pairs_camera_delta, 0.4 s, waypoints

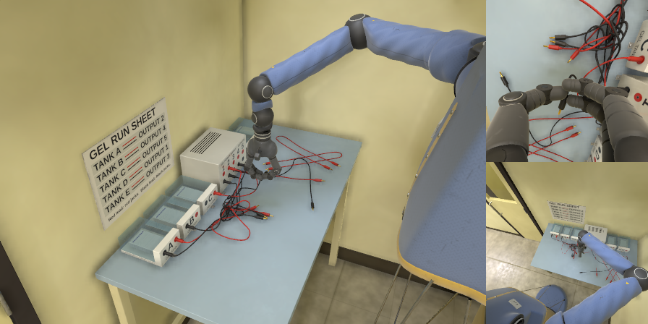R 72 60 1520, 2 83 55, -94 -18 29, 0, tips 0 -11 159, 15 1 158, -15 11 161. Base. Camera 1016, -2 -83 -55

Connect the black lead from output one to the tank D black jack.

position x=+52 y=-6 z=-33 rotation rx=-0.6 ry=-29.3 rz=-19.8 thumb thumb_x=+0 thumb_y=+6 thumb_z=-4 index index_x=+0 index_y=-2 index_z=-2 middle middle_x=+0 middle_y=-7 middle_z=-3 | base forward=+0 left=+0 turn_left=+0.0
